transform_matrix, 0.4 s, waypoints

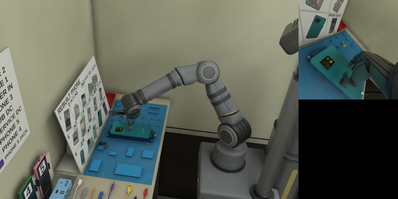R 488 -48 53, 3 7 -100, 0 -100 -7, 11, tips 14 23 91, 14 56 92, 5 36 62. Base. Camera 265 979 928, 12 -81 -57, -99 -16 3
matrix: 1.000 0.005 0.029 0.488 0.003 -0.997 0.072 -0.048 0.030 -0.072 -0.997 0.053; gripper: 0.011; thumb: 0.014 0.023 0.091; index: 0.014 0.056 0.092; middle: 0.005 0.036 0.062
base: 0.000 0.000 0.000

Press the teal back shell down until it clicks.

matrix: 0.997 0.012 0.073 0.489 0.003 -0.994 0.110 -0.043 0.073 -0.110 -0.991 0.052; gripper: 0.010; index: 0.015 0.052 0.091; middle: 0.005 0.036 0.063
